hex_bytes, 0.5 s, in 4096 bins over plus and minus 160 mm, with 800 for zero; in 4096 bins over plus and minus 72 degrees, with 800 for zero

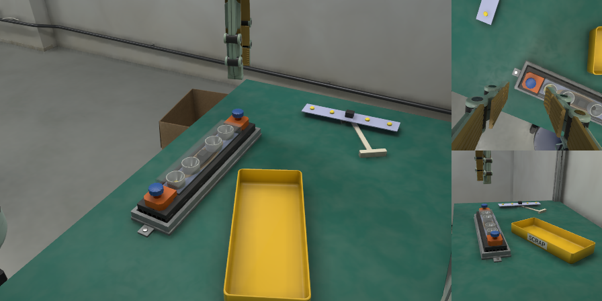R 14 381 888, 0 100 0, -25 0 -97, 64. Camera 578, -2 57 82, 100 4 0

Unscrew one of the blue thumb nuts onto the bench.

7EC84C898806801CBFC34
